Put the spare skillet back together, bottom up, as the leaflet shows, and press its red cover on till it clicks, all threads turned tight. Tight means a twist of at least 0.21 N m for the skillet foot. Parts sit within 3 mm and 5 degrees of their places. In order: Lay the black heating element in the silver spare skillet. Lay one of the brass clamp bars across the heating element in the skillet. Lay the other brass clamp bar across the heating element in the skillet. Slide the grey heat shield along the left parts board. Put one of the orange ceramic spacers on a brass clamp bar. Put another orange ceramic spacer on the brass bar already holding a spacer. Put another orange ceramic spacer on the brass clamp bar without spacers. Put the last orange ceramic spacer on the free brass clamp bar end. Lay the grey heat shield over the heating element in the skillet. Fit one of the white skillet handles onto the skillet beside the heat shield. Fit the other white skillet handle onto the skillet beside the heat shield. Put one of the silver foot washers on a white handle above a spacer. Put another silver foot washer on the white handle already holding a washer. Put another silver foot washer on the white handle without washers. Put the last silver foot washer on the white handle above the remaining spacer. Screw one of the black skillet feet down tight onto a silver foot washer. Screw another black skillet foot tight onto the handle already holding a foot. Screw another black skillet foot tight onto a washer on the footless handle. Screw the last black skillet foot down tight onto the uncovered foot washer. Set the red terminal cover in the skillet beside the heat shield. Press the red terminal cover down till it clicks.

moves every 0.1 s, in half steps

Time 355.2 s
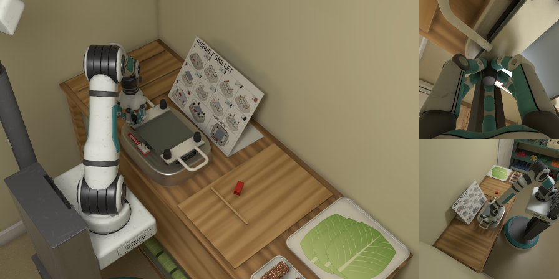C549 R441860588500600500533500406025t500480647i519494647m512517647r488517646l480494646e439728513

R499500497501534498500m500500499r500500499
Rt500500499i500500499m500501499r499500499l500500499
R499500497500500500500t500498499i501500499m501501499r499501499l499499499
Rt500496500i503499499m501503500r498502500l497498500
Rm501503500r498502500
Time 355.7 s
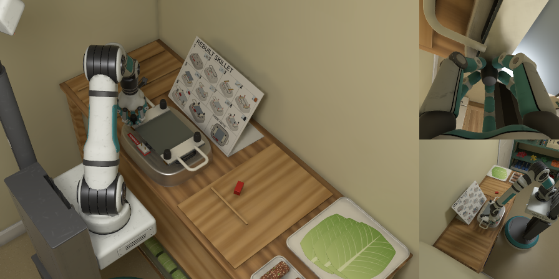C549 R441860588500600500518500402030t500477646i521493646m514519646r487519646l478493645e439728513

R499498497500472500500t500498500m501502500r499501500l498499500
R499496497500430500500t500499500
R499496497500406500500i501500500r500500501l500500501
R500498496500400500500i501500501r499500501
R500498496500398500500l500500501
